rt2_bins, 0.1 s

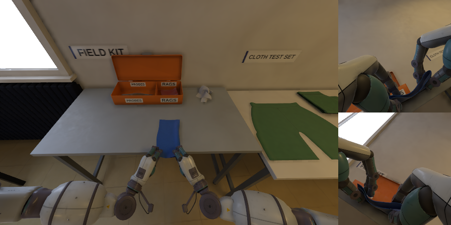R 497 -38 834, 79 38 -48, 43 21 88, 0, tips 22 51 151, 29 70 153, 6 72 154. L 498 57 835, 80 -36 -47, -43 18 -88, 3, tips 22 -46 153, 30 -71 154, 6 -68 154. Base. Head 0 45. Camera 196 0 1447, 71 0 -71, 0 -100 0

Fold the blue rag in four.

0 128 128 128 128 128 128 255 128 128 128 128 128 128 128 128 128 128 128 128 128 128 128 245 128 128 128 128 128 128 128 129 128 128 128 128 128 128
